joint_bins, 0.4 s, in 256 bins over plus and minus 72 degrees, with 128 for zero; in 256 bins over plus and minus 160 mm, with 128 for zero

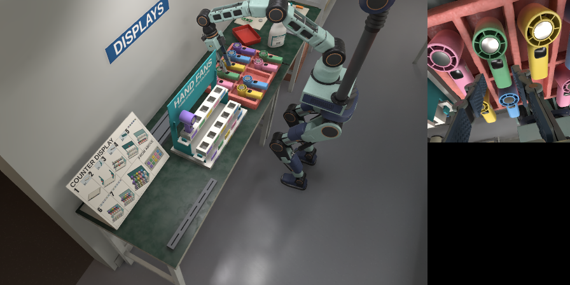R joints -17 52 -4 59 9 94 11, 530 159 114, -44 -1 -90, 1 -100 0, 45. Torso joints 291. Base. Camera -24 1387 1266, 27 -52 -81, -89 -45 0

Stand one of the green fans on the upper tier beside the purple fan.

127 128 128 136 127 121 128 83 128 128 128 128
